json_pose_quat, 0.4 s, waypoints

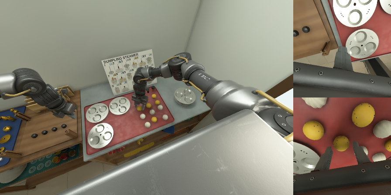R 521 -130 40, -15 15 -98, -71 -71 0, 52. L 521 267 187, 0 0 -100, -50 -87 0, 0. Base. Head -22 54. Camera 118 -27 746, 54 -22 -81, -37 -93 0
{"right": {"position": [0.521, -0.130, 0.040], "rotation": [0.040, -0.918, 0.381, 0.098], "gripper": 0.052}, "left": {"position": [0.521, 0.267, 0.187], "rotation": [0.001, -0.966, 0.258, 0.002], "gripper": 0.000}, "base": [0.000, 0.000, 0.000], "head": [-0.382, 0.948]}

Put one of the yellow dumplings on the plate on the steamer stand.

{"right": {"position": [0.522, -0.130, 0.026], "rotation": [0.041, -0.919, 0.381, 0.096]}, "head": [-0.383, 0.948]}
